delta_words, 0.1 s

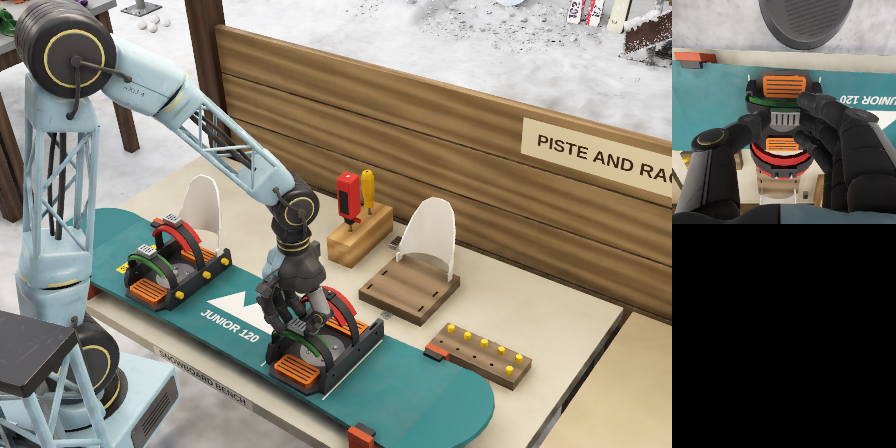R -135 1052 1166, -3 100 -1, -78 -1 63, 38, tips 0 -30 175, 30 25 177, 0 31 178, -30 26 177. Base. Camera 1239, -4 58 81, 100 6 0

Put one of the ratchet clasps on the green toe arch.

R down 4 tipaway 0 close 15t500503499i500500500m500492498r500500500 B500500500
